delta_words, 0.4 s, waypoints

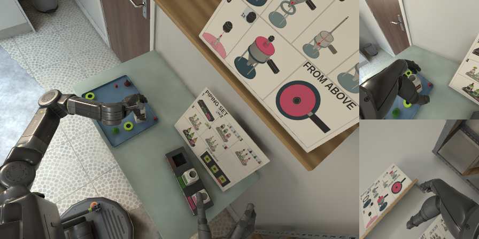R 170 514 44, 21 -11 97, 94 -26 -23, 96, tips 15 -12 123, 21 106 124, 4 106 125, -13 107 122, -28 104 102. L -52 863 464, 49 87 4, 7 0 -100, 75, tips 15 -1 124, 24 -92 125, 6 -92 126, -10 -41 66, -21 -39 59. Base. Camera 1067, 11 89 44, 99 -13 0

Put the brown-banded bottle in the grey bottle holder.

R right 0 tipaway 0 L left 42 down 34 away 49 ccw 15t500500500i500500500m500500500r500500500l500500500 B500500500
